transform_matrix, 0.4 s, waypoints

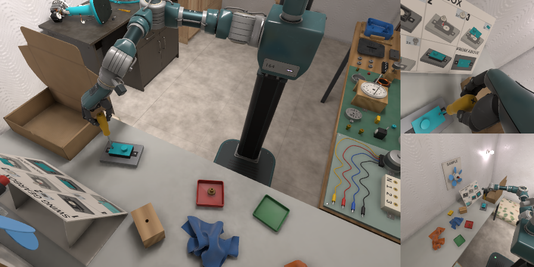R 546 -510 989, 0 4 -100, 70 -71 -3, 22, tips 15 27 124, 24 63 125, 7 64 125, -10 43 56, -22 42 51. Base. Camera 1000 -4 1645, -62 -20 -76, -36 93 5
matrix: 0.710 0.704 -0.001 0.546 0.704 -0.709 0.039 -0.510 0.026 -0.028 -0.999 0.989; gripper: 0.022; thumb: 0.015 0.027 0.124; index: 0.024 0.063 0.125; middle: 0.007 0.064 0.125; ring: -0.010 0.043 0.056; little: -0.022 0.042 0.051
base: 0.000 0.000 0.000

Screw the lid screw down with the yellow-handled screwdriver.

matrix: 0.992 -0.123 0.017 0.543 -0.124 -0.992 0.026 -0.512 0.014 -0.028 -1.000 0.988; gripper: 0.007; thumb: 0.017 0.048 0.118; index: 0.022 0.052 0.121; middle: 0.006 0.055 0.122; ring: -0.011 0.042 0.056; little: -0.021 0.041 0.052
